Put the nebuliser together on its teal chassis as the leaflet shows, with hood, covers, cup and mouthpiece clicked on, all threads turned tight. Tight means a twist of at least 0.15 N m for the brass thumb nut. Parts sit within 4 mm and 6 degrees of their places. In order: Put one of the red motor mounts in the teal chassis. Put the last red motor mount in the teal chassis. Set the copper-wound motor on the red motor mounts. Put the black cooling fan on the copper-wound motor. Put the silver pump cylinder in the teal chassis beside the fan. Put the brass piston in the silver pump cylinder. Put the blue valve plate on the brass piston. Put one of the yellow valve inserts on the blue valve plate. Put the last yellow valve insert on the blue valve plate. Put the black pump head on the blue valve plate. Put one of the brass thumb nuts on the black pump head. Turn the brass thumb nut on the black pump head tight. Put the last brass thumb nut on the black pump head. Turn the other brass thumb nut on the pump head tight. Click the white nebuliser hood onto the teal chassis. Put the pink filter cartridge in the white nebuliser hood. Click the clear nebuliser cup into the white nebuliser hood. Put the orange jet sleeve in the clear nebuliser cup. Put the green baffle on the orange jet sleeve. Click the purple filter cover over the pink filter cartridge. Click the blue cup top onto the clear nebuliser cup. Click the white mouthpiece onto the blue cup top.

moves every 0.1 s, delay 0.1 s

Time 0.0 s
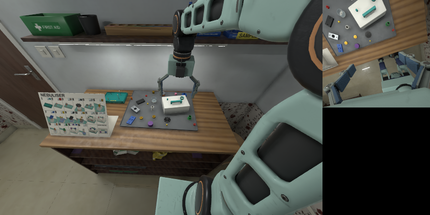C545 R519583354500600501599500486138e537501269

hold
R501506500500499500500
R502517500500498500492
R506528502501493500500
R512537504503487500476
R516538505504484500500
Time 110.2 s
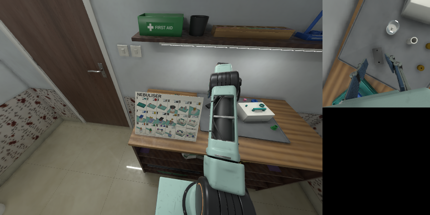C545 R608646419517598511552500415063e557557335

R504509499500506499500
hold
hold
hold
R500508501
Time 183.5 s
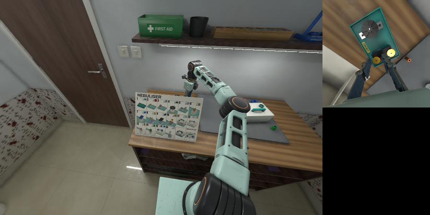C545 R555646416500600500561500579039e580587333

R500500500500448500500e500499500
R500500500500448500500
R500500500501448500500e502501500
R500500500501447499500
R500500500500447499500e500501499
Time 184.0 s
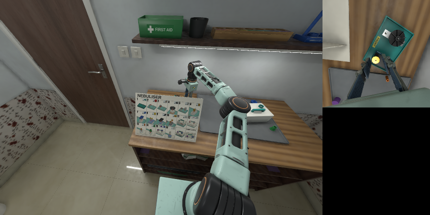C545 R555647416501600501457500590039e581588333

R500500500500448500500
R500500500500448500500e500500501
R501499500500448500500
R500500500500448500500e501500499
R500500500501448500500
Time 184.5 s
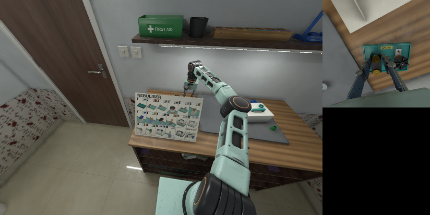C545 R555646416500600500401500513039e581586333

R500500500500456500461
R500500500500477500500
R499501500500500500500
R500500500500524500500
R499500500500542500500
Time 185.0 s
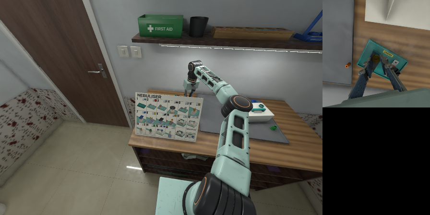C545 R555646416500600501401500488026e581585332

R499500500500551500500
R499500500500553501500e499501502
R498500500500553501500
R498500500500552501500e499499501
R498500500500552501500e499501501
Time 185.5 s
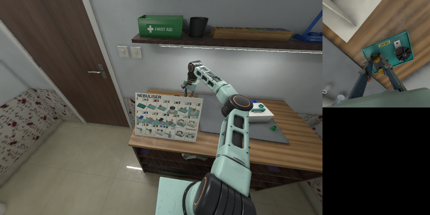C545 R556646416501600501435500576026e581584333

R497500500500553501500
R497500500500551501500e499501501
R497500501500552501500
R497500501500552501500e498501502
R497500502501553501500
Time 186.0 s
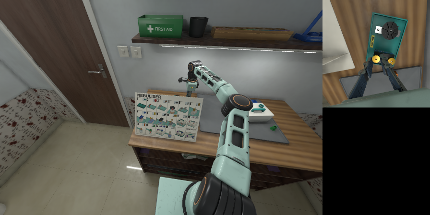C545 R556646416501600500530500596026e581584333

R497500502501552501500e500500501
R497500502501553501500
R497500503501553501500e500501500
R498500503501553501500
R498500503501552500500e499501501
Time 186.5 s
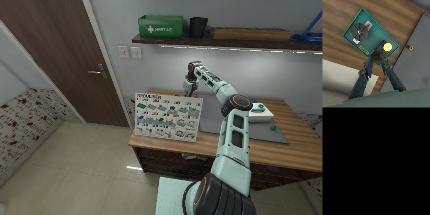C545 R556646416501600499596500527026e581584333

R498500503501553500500
R498500503501552500500e499500501
R499500503501552500500
R499500503501552500500e501500499
R500500503501553500500
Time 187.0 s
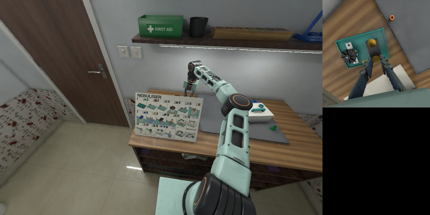C545 R555646416500600499575499434026e581584333

R500500503501553500500e501499499
R500500503501552500500
R500500502501552500500e502501499
R500500502501546500500
R501499502501527500500
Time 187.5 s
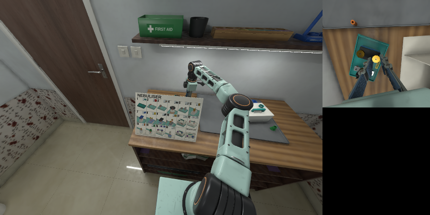C545 R555646416500600500488500401026e581583333

hold
hold
R501499501501500500513
hold
hold
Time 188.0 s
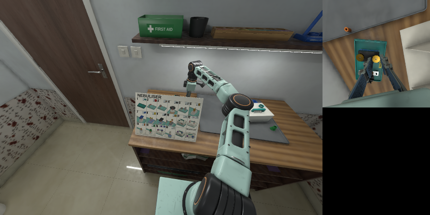C545 R555646416500600500481500402029e581583332

R500500500
hold
R500501500
R500502500500499500500
R500501500500484500500
R500500500500463500500e500503500
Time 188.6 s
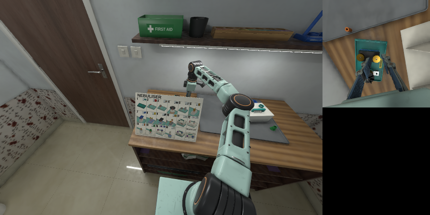C545 R555646416500600501485501401039e581583332

R500500500500451499500
R500501500500448499500e498502502
R500500500500448500500
R500500500500447500500e499501501
R500499500500447500500
